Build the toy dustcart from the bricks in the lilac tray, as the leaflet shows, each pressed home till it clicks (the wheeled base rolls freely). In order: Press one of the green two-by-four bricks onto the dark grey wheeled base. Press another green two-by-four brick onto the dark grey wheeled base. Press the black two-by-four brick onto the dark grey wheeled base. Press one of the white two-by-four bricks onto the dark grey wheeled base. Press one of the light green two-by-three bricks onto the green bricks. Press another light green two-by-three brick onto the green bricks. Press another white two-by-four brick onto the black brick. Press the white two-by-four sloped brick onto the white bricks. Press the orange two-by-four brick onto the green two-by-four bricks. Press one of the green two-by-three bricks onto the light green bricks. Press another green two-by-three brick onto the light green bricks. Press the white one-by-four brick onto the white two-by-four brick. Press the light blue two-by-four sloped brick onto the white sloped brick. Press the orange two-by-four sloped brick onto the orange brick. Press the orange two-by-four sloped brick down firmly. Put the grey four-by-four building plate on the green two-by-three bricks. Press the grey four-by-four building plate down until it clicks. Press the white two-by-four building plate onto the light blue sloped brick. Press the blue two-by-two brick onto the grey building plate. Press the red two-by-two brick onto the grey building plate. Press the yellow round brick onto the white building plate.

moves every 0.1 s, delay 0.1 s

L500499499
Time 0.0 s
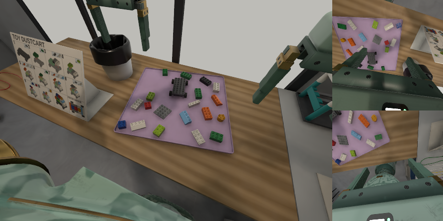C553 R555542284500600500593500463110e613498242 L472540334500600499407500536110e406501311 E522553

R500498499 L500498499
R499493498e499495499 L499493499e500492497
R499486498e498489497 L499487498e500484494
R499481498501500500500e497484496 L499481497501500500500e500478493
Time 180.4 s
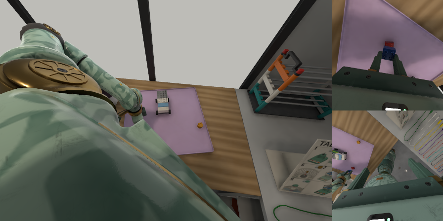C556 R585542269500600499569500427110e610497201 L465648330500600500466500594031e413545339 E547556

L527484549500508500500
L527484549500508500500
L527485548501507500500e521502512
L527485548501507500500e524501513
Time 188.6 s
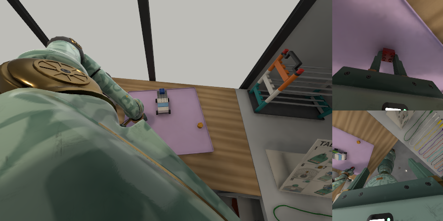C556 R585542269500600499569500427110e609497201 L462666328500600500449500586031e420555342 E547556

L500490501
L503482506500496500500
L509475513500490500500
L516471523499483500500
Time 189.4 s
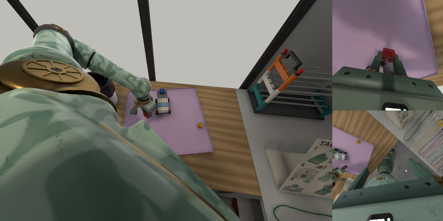C556 R585542269500600499569500427110e609497201 L473648345500600500417500556031e417547342 E547556

L528471541500466500500
L528473541500468500500
L529475542500471500500e523498512
L526483537501477500500
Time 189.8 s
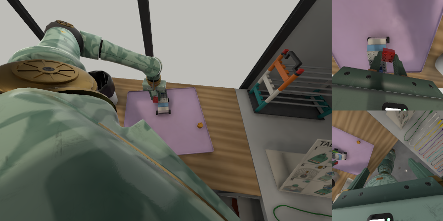C556 R585542269500600499569500427110e609497201 L485636363500600499401500510031e423547346 E547556

L519495527501485500500
L510505515501493500500
L503507505501498499500
L500505501
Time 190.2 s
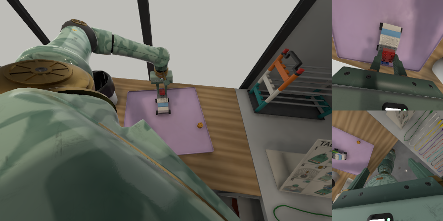C556 R585542269500600499569500427110e609497201 L492634374500600500400500490031e432547350 E547556

L499502499500500500500
hold
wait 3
L500500500
hold
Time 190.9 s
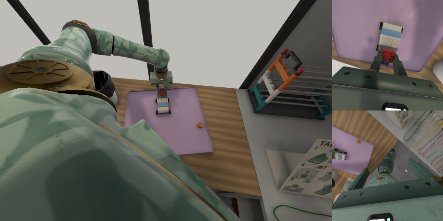C556 R585542269500600499569500427110e609497201 L492635374500600500400500490031e432548350 E547556

hold
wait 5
L500506500499500500500
L500512501
L500513502499500501500
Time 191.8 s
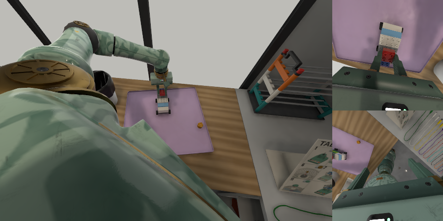C556 R585542269500600500569500427110e609497201 L492637374500600499400500490031e433548350 E547556

L499511502
L500508501
L500504501
L500501500
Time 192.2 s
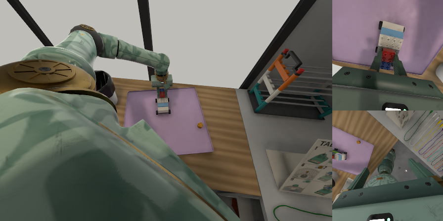C556 R585542269500600499569500427110e609497201 L492642375499600498400499490031e435551350 E547556

L499501499
L499504499
L499507500
L499509499
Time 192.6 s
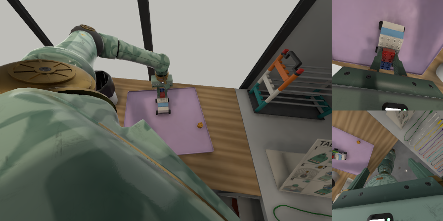C556 R585542269500600500569500427110e609497202 L492642375499600499400499490031e436551351 E547556

L499511499
L499512499499500499500
hold
L499509499
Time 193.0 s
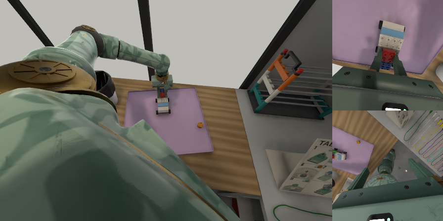C556 R585542269500600500569500427110e609497202 L492642376499600500400499490031e436551351 E547556

L499506499
L499505499
hold
hold
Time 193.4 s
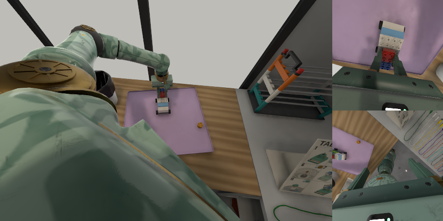C556 R585542269500600500569500427110e609497201 L492642375499600499400499490031e436551350 E547556

hold
hold
L499501499
L499499499
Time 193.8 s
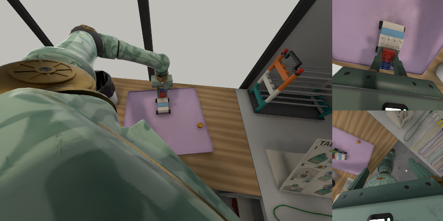C556 R585542269500600500569500427110e609497202 L492642375499600499400499490031e436551351 E547556

L499498500
hold
hold
hold
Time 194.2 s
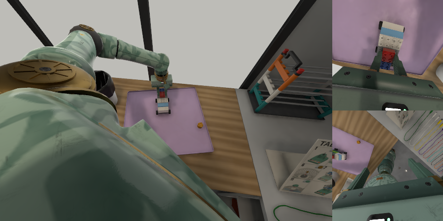C556 R585542269500600500569500427110e609497201 L492642375500600499400500490031e435551350 E547556

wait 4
L500500500
hold
L500501500500500499500
L499502500
L499501500
L500501500
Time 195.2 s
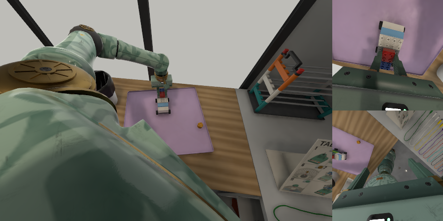C556 R585542269500600499569500427110e609497201 L492642375501600499400500490031e435551350 E547556

L500503499
L500506499
L500508499
L499508500
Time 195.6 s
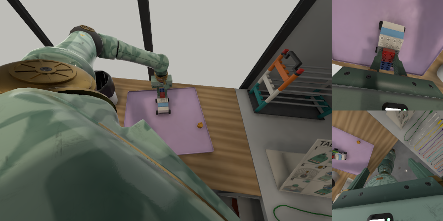C556 R585542269500600500569500427110e609497201 L492643375501600499400500490031e435551350 E547556

L499508500500500500500
hold
L500505499
L500502499
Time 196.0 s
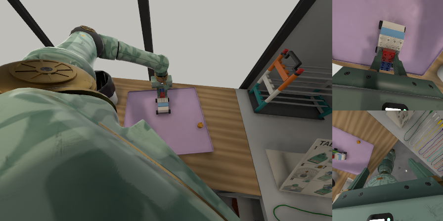C556 R585542269500600500569500427110e609497202 L492643375500600500400500490031e435552351 E547556

hold
L500501499
hold
hold
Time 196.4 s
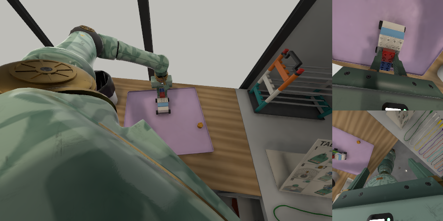C556 R585542269500600500569500427110e609497201 L492643375500600500400500490031e435551350 E547556

hold
L500501499499500500510
L500500499499500500509
L500498499
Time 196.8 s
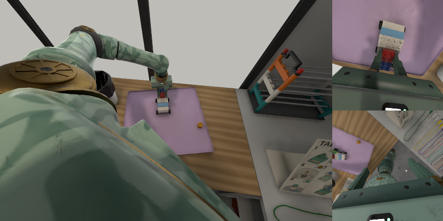C556 R585542269500600500569500427110e609497201 L492643375500600499400500490036e435551350 E547556

L500494500500500500500
L500486500
L503480497
L516484488500499500500
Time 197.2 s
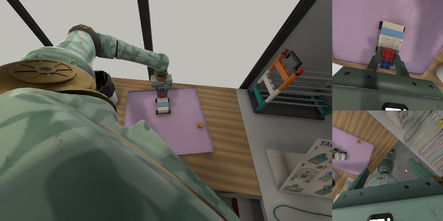C556 R585542269500600499569500427110e609497201 L492640375501600499400500490040e434550350 E547556

L530493479500497500500
L540504473500497501500
L543511470500496501500
L544514469500495500500e539511504
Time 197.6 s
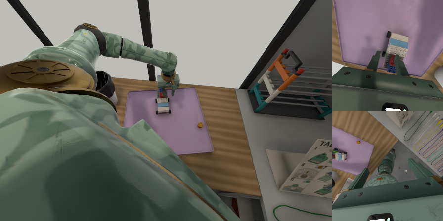C556 R585542269500600499569500427110e609497201 L503637367500600499401500487040e440551352 E547556

L543515470501495499500
L543515470501495499500
L543516469500495500500
L544515469500496500500
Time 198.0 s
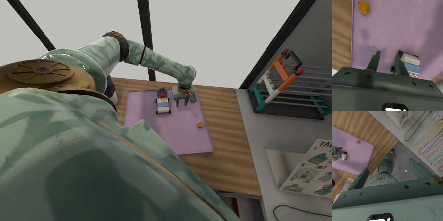C556 R585542269500600499569500427110e610497201 L522644354500600500402500480040e458557352 E547556

L543516469500496500500
L541519471500496499500
L538521473501496499500
L528521480
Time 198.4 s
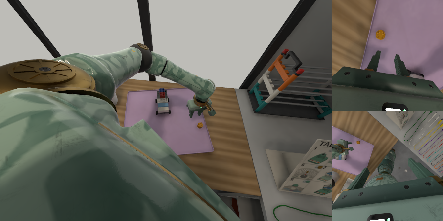C556 R585542269500600499569500427110e609497201 L541652341500600499404499473040e477565347 E547556

L516520489500499499500
L506514496
L501508499
L500504500
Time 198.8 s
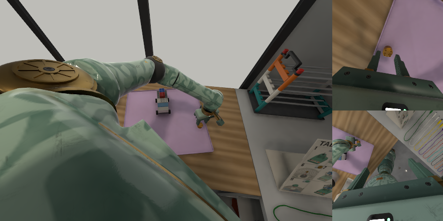C556 R585542269500600499569500427110e609497201 L549660336500600500404500471040e487571341 E547556

hold
hold
L499499500
hold
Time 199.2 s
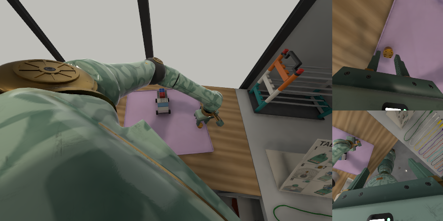C556 R585542269500600499569500427110e609497201 L550661336500600500404500471040e487571341 E547556

hold
hold
L499503500
L498507500500499501500
L499511500
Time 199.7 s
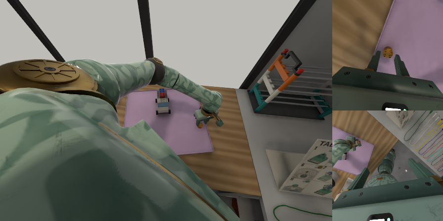C556 R585542269500600499569500427110e609497201 L549662336500600500404500471040e487572341 E547556

L500512500
L500510500
L499506500
hold
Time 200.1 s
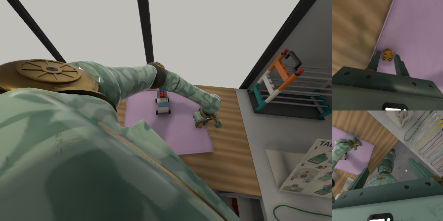C556 R585542269500600499569500427110e609497201 L549667336499600500405499470040e488574339 E547556

hold
L500500500
hold
L500500499500500499480
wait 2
